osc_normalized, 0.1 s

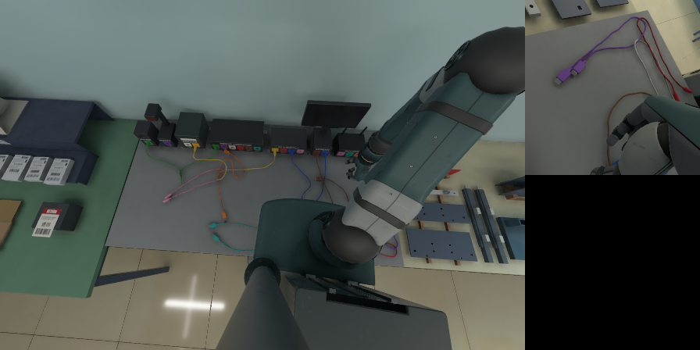R 384 -135 111, 45 27 -85, -82 -26 -51, 19, tips 15 23 125, 15 70 126, 6 43 74. Base. Head 9 69. Camera -4 181 903, 36 5 -93, 15 -99 0

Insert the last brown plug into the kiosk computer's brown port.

[-0.006, 0.012, -0.001, 0.001, 0.018, -0.012, 0.60, 0.000, 0.000, 0.000, 0.000, 0.000, 0.000, 0.000, 0.000, 0.000, 0.000, 0.000, 0.000, 0.000, 0.000]
